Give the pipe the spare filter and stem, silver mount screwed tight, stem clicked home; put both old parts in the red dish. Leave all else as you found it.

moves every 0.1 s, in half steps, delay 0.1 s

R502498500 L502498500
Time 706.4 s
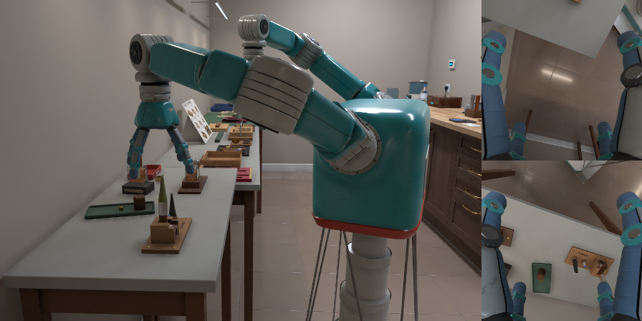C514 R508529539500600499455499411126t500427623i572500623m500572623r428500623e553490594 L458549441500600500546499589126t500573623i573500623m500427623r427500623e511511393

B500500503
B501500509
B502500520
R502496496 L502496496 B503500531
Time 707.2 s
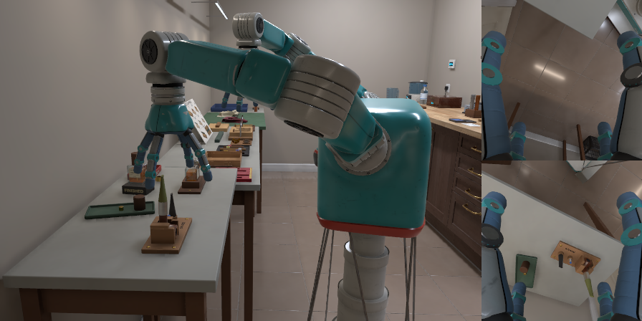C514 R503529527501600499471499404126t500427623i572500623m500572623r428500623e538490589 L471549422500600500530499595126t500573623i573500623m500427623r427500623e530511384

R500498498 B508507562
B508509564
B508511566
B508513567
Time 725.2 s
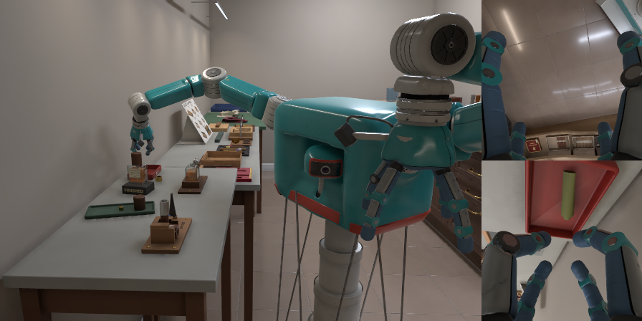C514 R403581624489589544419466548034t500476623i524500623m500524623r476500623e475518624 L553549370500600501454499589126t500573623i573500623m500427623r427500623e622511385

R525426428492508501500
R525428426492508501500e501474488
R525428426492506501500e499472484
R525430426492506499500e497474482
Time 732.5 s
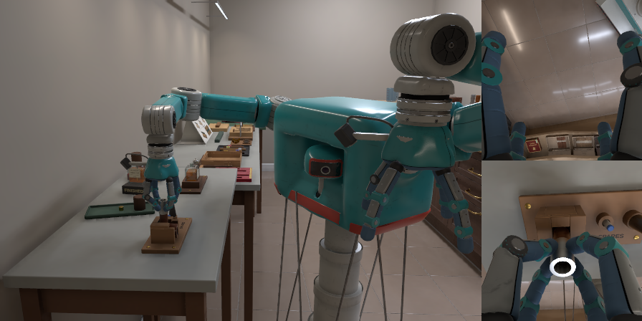C514 R452585478500600500562500578015t500486621i515500621m500514621r486500621e456531551 L553549370500600501454499589126t500573623i573500623m500427623r427500623e622511385

R502496502500422500500
R500496502500448500500
R500496502500474500500
R502496500500492500500
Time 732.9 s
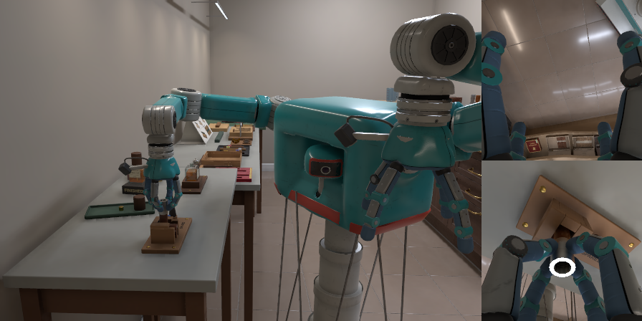C514 R452585479500600500525500597015t500486621i515500621m500514621r486500621e456531551 L553549370500600501454499589126t500573623i573500623m500427623r427500623e622511385

Rt500525481i465499471m501465470r534499472
hold
hold
R500496500500498500500t500520487i472499480m501471479r527499481
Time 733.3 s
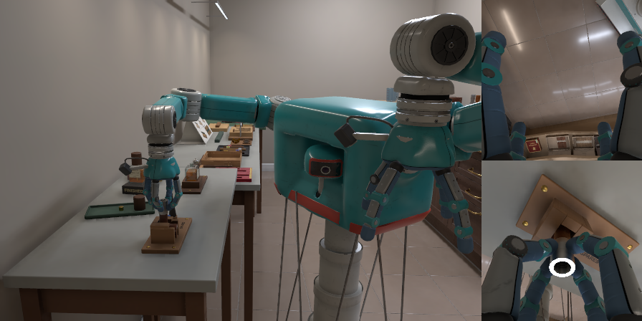C514 R452585479500600500524500597015t500486621i515500621m500514621r486500621e456531551 L553549370500600501454499589126t500573623i573500623m500427623r427500623e622511385

R500496500500494500500t500507496i489500495m500489495r511500495
R502496502500498500500t500499500i501500500m500501500r499500500
R502496502500508500500t500498500i502500500m500502500r498500500
R502496500500528500500t500497500i503500500m500503500r497500500
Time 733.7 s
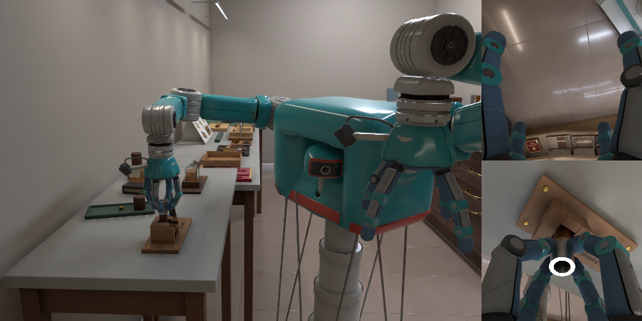C514 R452585479500600500524500597020t500483621i517500622m500517622r484500622e456531551 L553549370500600501454499589126t500573623i573500623m500427623r427500623e622511385

R502496500500550500500t500497500i503500500m500503500r497500500
R502496500500576502500t500493501i507500501m500507501r492500501
R500496502500596502500t500493501m500507501r492500501e502490502
R502498502498606500500t500494501i505500501m500506501
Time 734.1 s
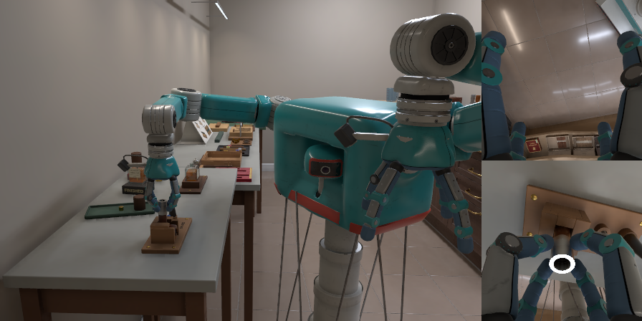C514 R452585478500600500563500577029t500479622i521500622m500521622r479500622e457531551 L553549370500600501454499589126t500573623i573500623m500427623r427500623e622511385

R502498500498610500500t500497501i503500501
R502498500500610500500i502500501e502490496
R502498502500608500500m500502500r499500500
R500496500500608502500m500501500
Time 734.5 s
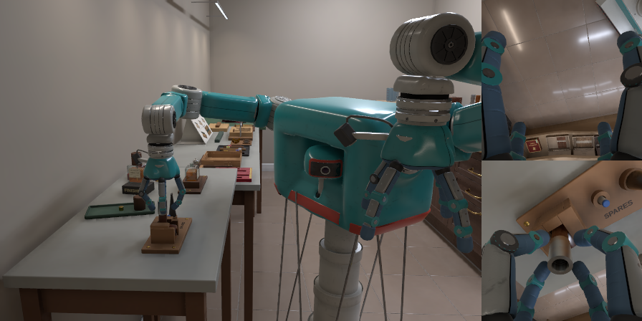C514 R452585479500600500600500496038t500474623i525500623m500525623r475500623e457528551 L553549370500600501454499589126t500573623i573500623m500427623r427500623e622511385

R500498500500608502500i501500500
R502496500498610502500e502488500
R502496502498610500500
R502496502498608500500
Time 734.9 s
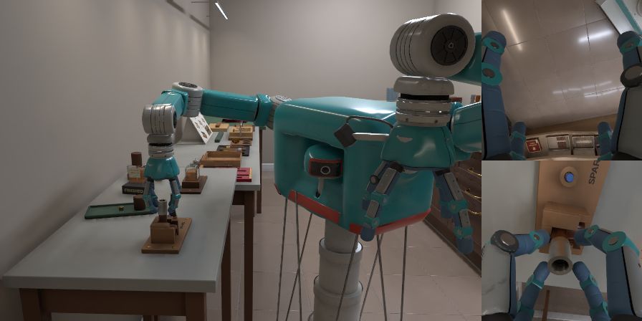C514 R452585478500600500572500431038t500474623i526500623m500526623r474500623e457527551 L553549370500600501454499589126t500573623i573500623m500427623r427500623e622511385

R500498500500608500500e504486496
R500498500500608500500
R502496500498608500500
R502498502498608502500
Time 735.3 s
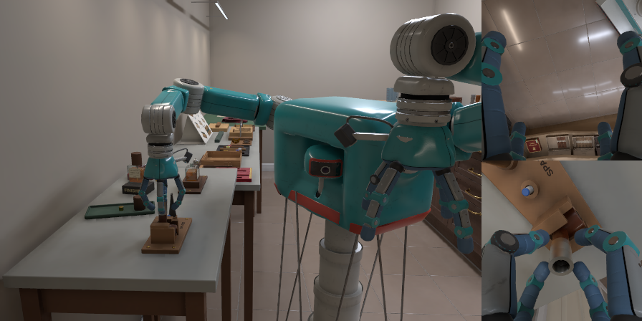C514 R452585478500600500489500401038t500474623i526500623m500526623r474500623e458524551 L553549370500600501454499589126t500573623i573500623m500427623r427500623e622511385

R502498502500610502500e504486496
R502496500500610500500
R502496500498608500500e504486500
R502498502498608500500
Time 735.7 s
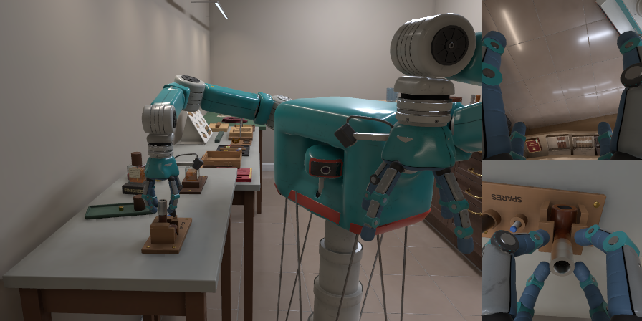C514 R452585478500600500419500441038t500474623i526500623m500526623r474500623e459521550 L553549370500600501454499589126t500573623i573500623m500427623r427500623e622511385

R500496502500608500500e506482496
R500498500500608500500
R502496500498604502500
R502498502498580502500
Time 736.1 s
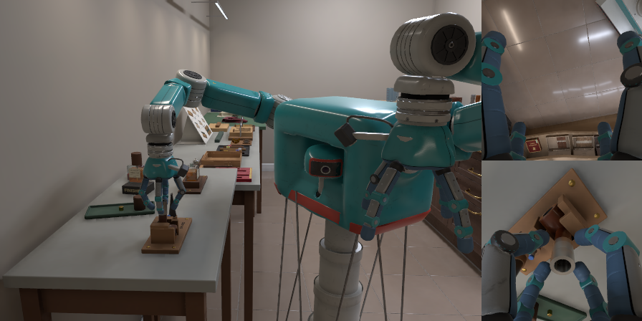C514 R452585478500600500400500508038t500474623i526500623m500526623r474500623e460518549 L553549370500600501454499589126t500573623i573500623m500427623r427500623e622511385

R500496502500554500500
R502496500500526500500
hold
hold
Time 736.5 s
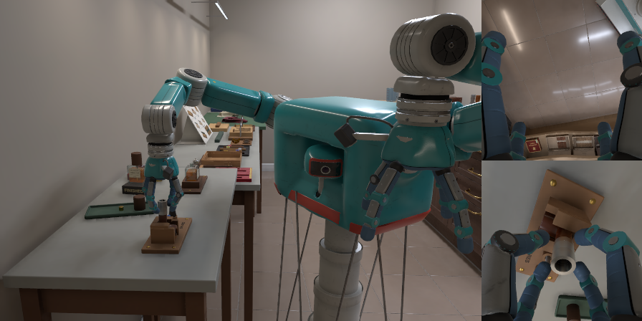C514 R452585478500600500409500541038t500474623i526500623m500526623r474500623e460517549 L553549370500600501454499589126t500573623i573500623m500427623r427500623e622511385

R500498502500500500500
Rt500504500i496500500m500496500r503500500
R502498500500498500500t500512500i488500500m500489500r511500500
R502498500500494500500t500512500i488500500m500489500
R502498500500490500500t500504500i493500500m500493500r507500500
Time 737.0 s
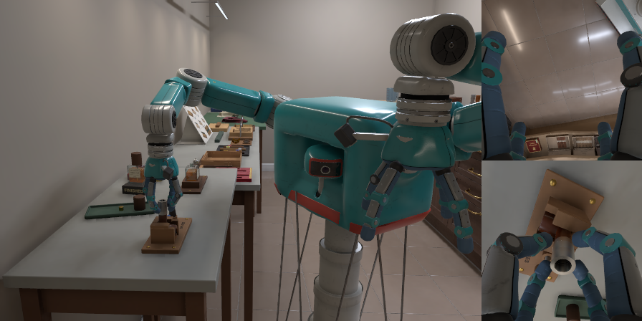C514 R452585479500600500408500539022t500483623i519500624m500519623r481500623e460518549 L553549370500600501454499589126t500573623i573500623m500427623r427500623e622511385

R500496500500484500500t500512494i482500491m500483492r517500492
R500498500500468500500t500523484i467500475m500467476r532500477e500502498
R502498500500450500500t500532473i458500458m500458459r540500460
R502496502502424500500t500526480i464500469m500464469r535500470
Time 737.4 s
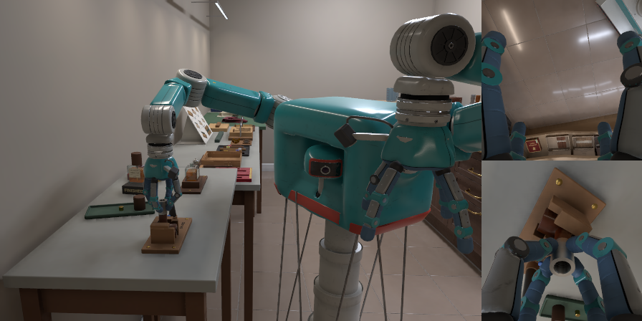C514 R452585478500600500401500516015t500486622i515500622m500515622r486500621e460518549 L553549370500600501454499589126t500573623i573500623m500427623r427500623e622512385

R502496502502404500500t500526480i464500468m500463468r535500470e496512502
R502498500500396498500i463500468
R502498500500392498500
R502496502500392500500e496510502
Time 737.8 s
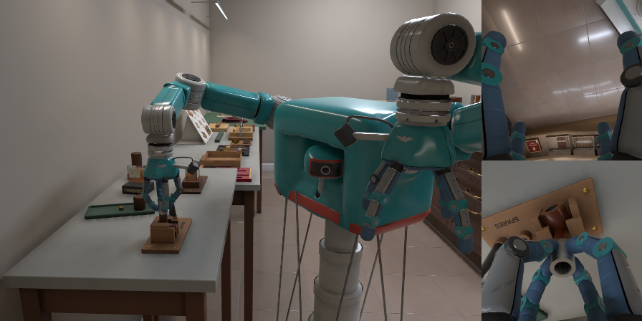C514 R452585478500600500412500452015t500487621i515500622m500515622r486500621e459521550 L553549370500600501454499589126t500573623i573500623m500427623r427500623e622512385

R502496502500394500500
R502496500502394500500
R500498500502394500500e498512502
R500498500500392500500
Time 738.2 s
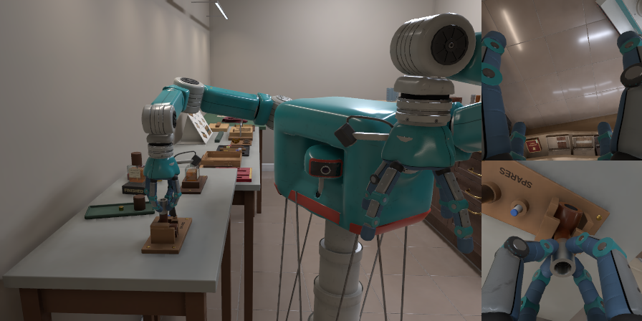C514 R452585479500600500474500403015t500487621i515500622m500515622r486500621e458524550 L553549370500600501454499589126t500573623i573500623m500427623r427500623e622511385

R502496500500392500500
R502496502502392500500e498508498
R502498500502394500500
R502498500500394500500
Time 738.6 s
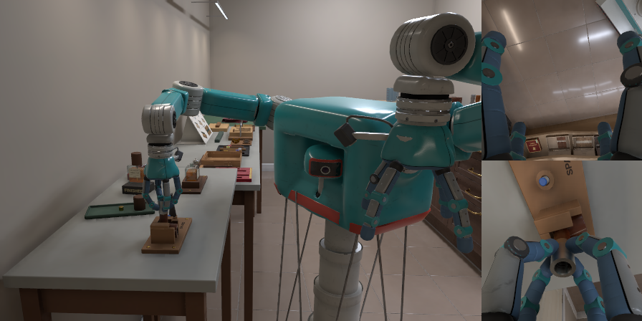C514 R451585479500600500552500415015t500487621i515500622m500515622r486500621e457526551 L553549370500600501454499589126t500573623i573500623m500427623r427500623e622511385

R502498502500394498500e498508500
R502496502502392498500
R502496500502392500500
R502496500500392500500t500526481m500463467
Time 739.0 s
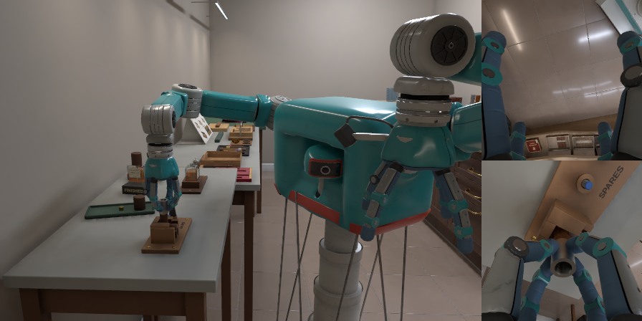C514 R452585479500600500598500479015t500487621i515500622m500515622r486500621e457528551 L553549370500600501454499589126t500573623i573500623m500427623r427500623e622512385

R500496502500392500500e498506502
R502498502500392500500
R502498500500394500500
R502498500502394500500e500506496
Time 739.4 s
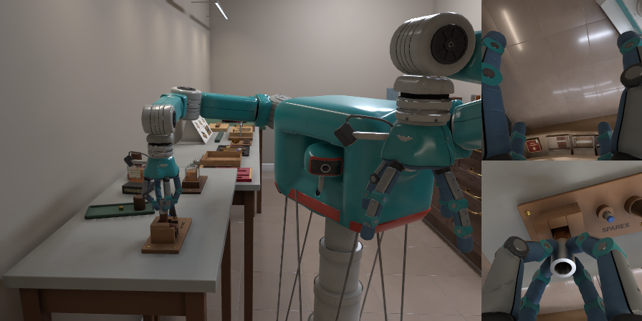C514 R452585479500600500576500564015t500487621i515500622m500515622r486500621e456531551 L553549370500600501454499589126t500573623i573500623m500427623r427500623e623511385

R502496500502398500500
R502496502500420500500
R502496502500448500500
R500496502500474500500
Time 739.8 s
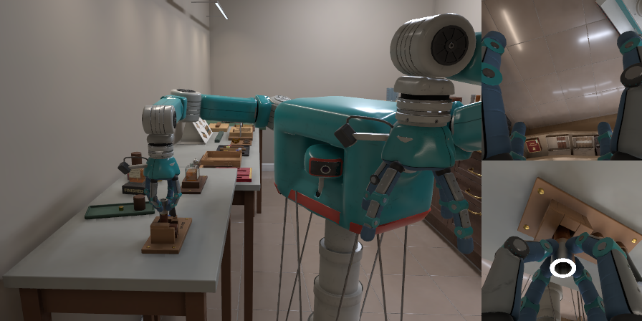C514 R452585479500600500530500595015t500487621i515500622m500515622r486500621e456531551 L553549370500600501454499589126t500573623i573500623m500427623r427500623e623511385

hold
hold
hold
R502496502500498500500t500514492i478500487m500477486r520500488
R502496500500496500500t500500501i499500500m500499500r501500500
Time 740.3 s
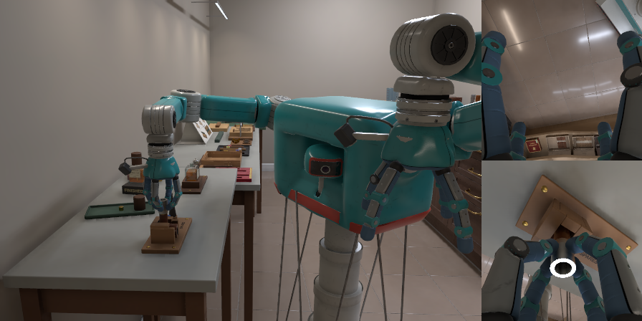C514 R451585479500600500523500597015t500487621i515500622m500515622r486500621e456532551 L553549370500600501454499589126t500573623i573500623m500427623r427500623e623511385

Rt500499500i501500500m500501500r499500500
R502496500500506500500t500498500i502500500m500502500r498500500
R502496502500528500500t500497499i503500499m500503499r497500499e502490500
R502496502500550500500t500495500i505500500m500505500r495500500 Le498502500
